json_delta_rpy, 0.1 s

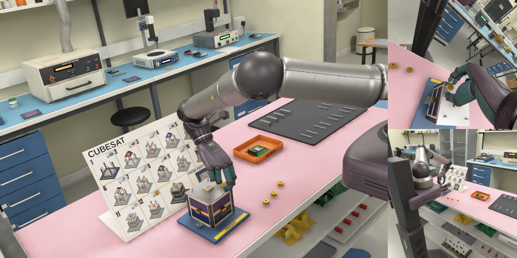R 468 237 988, 0 0 -100, -99 16 0, 27, tips 15 25 124, 24 67 125, 6 68 126, -10 40 66, -21 39 60. Base. Camera -223 833 1585, 73 -55 -41, -64 -75 -14

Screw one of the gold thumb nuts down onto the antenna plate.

{"arm": {"position": {"x": -0.2, "y": 0.2, "z": -0.4}, "rotation": {"roll": 0.1, "pitch": -0.1, "yaw": 12.7}, "grip": 0.28}}
